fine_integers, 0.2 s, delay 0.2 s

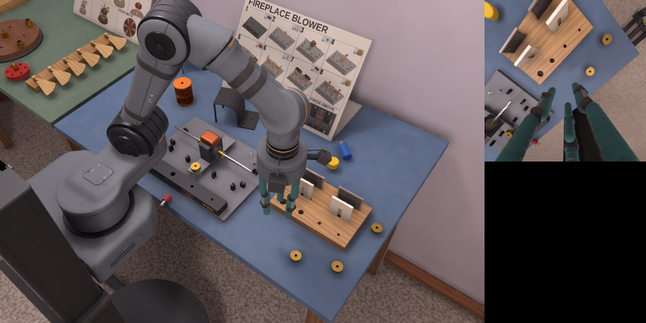R 332 -283 116, 0 1 -100, -5 -100 -1, 41. Base. Camera -144 -595 940, 49 43 -76, 63 -78 -3
33219,-28284,11625,-31337,857,69,4148,0,0,0

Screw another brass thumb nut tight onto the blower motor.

32322,-30664,10603,-29519,-10651,-8,4151,0,0,0
